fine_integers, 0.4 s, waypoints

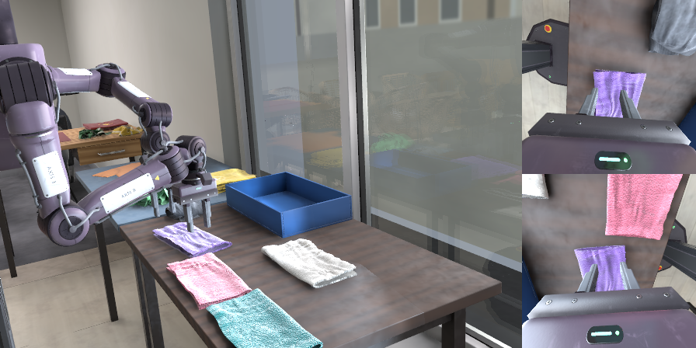R 441 -106 80, 0 0 -100, -99 -16 0, 40. L 403 86 79, 0 0 -100, 99 14 0, 40. Base. Camera 38 -1382 544, 41 88 -25, 89 -44 -8
44084,-10641,7965,23921,-20343,-25,3998,40262,8645,7912,20544,23763,5,3971,0,0,0

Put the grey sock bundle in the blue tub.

47383,-9909,9088,23907,-20347,-35,3998,42446,10718,10172,24251,19938,743,5448,-2,-2,1
